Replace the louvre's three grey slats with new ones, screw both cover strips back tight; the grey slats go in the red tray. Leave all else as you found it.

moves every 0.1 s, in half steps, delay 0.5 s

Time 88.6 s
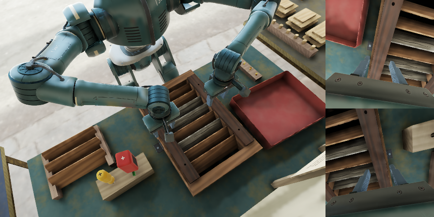C560 R487661323500600500414500449056e414584324 L538662352501600500414501449056e579604414

hold
R499500497
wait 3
R501516498500498500500 L502514501
R499530497 L503528502
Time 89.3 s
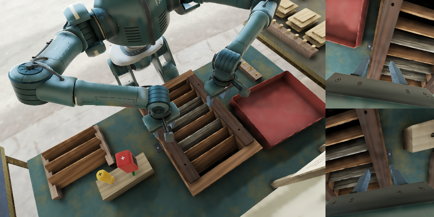C560 R487661323500600500414500449056e414584324 L538662352500600500414500449056e580604415

R499534497e509510497 L502534501
R501528498 L502526501
R500516500 L500516500
hold
hold
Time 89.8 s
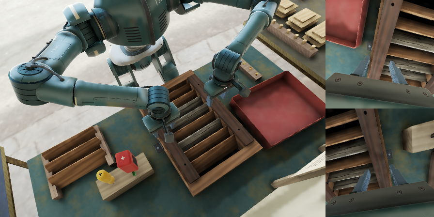C560 R487663323500600500414500448056e415586323 L538664353501600500414500449056e580605415

R500500500500500500460 L500500500502500501460
R500500500500500500460 L500500500502500501460
R500500500500500500460 L500500500500500500460
R500500500500500500460 L500500500498500499460
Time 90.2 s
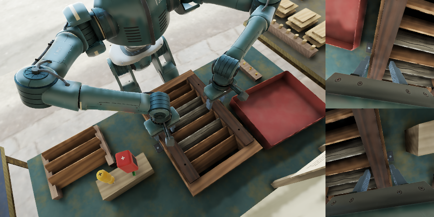C560 R487668322500600500414500448056e416587323 L538669353500600500414500449056e580607415

R500500500500500500490 L500500500500500500490
R500500500500500500490 L500500500500500500490
R500500500500500500490 L500500500500500500490
hold
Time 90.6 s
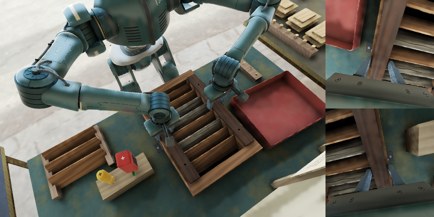C560 R487668322500600500414500448040e416587323 L538669353500600501414500449041e580607415

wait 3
R500488500 L500486500
R503474499500502500500 L504474501
R519466501500512500500 L521466512
R537470503500524500500 L539472524e520482535
R553482504499534502500 L557482534e525486548
R563492504498540499500 L566492538e529494561
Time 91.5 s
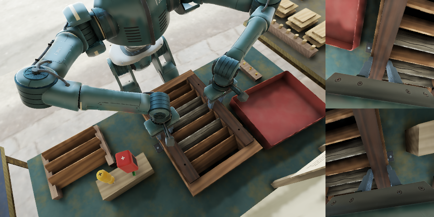C560 R487668322500600500414500448039e416587323 L538668353500600501414501449039e580607415

R566498506498544499500 L569500541
R567498504498544499500 L569498541
R565500503500544500500e565498515 L560498536
R560500500500546500500 L547500527
